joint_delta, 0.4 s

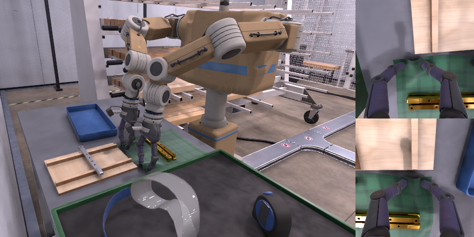R joints 91 -9 -125 64 -57 6 -93, 461 -70 16, 17 -3 -98, -16 -99 0, 30, tips 0 -26 146, 0 21 146. L joints 92 -4 -128 63 -51 9 -116, 487 90 17, 17 -3 -98, -16 -99 1, 35, tips 0 23 146, 0 -29 146. Torso joints 570. Base. Camera 904 653 459, -66 -66 -37, -72 69 5

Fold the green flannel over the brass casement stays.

R497500499498502500499494t500501500i500495500 L499498498497498500500465t500480491i500527490 B500500500
